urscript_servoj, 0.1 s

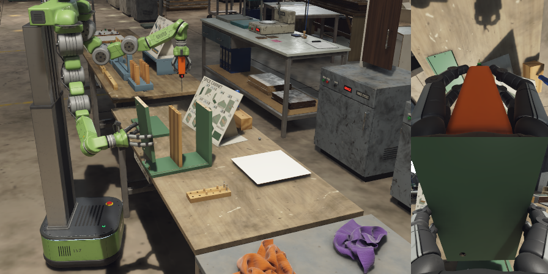R joints 71 -4 43 41 -123 113 132, 449 -503 190, 93 35 8, 35 -94 0, 126, tips 19 -85 139, 18 86 139, -18 86 139, -18 -86 138. L joints 0 30 67 18 115 154 -63, 622 197 294, 0 0 -100, 100 3 0, 35, tips 20 24 145, 18 -26 146, -18 -25 146, -18 26 146. Torso joints 754. Base. Camera 598 -2473 988, 6 92 -39, 100 -6 0
servoj([1.2459, -0.0762, 0.7468, 0.7115, -2.1407, 1.9759, 2.3078]) # right
rq_move(0) # right
set_thumb([0.019, -0.085, 0.139]) # right
set_index([0.018, 0.086, 0.139]) # right
set_middle([-0.018, 0.086, 0.139]) # right
set_ring([-0.018, -0.086, 0.138]) # right
servoj([0.0015, 0.5214, 1.1706, 0.3180, 2.0087, 2.6796, -1.1035]) # left
rq_move(184) # left
set_thumb([0.020, 0.024, 0.145]) # left
set_index([0.018, -0.026, 0.146]) # left
set_middle([-0.018, -0.025, 0.146]) # left
set_ring([-0.018, 0.026, 0.146]) # left
set_torso([0.754])
set_base([0.000, 0.000, 0.0000])

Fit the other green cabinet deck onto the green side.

servoj([1.2533, -0.0743, 0.7595, 0.7153, -2.2050, 1.9528, 2.3324]) # right
set_thumb([0.019, -0.052, 0.149]) # right
set_index([0.018, 0.038, 0.150]) # right
set_middle([-0.018, 0.034, 0.150]) # right
set_ring([-0.018, -0.033, 0.149]) # right
servoj([0.0024, 0.5199, 1.1761, 0.3155, 2.0068, 2.6819, -1.1063]) # left
rq_move(214) # left
set_thumb([0.019, -0.006, 0.131]) # left
set_index([0.017, 0.018, 0.123]) # left
set_middle([-0.019, 0.018, 0.123]) # left
set_ring([-0.019, -0.017, 0.124]) # left
set_base([0.000, 0.000, -0.0001])
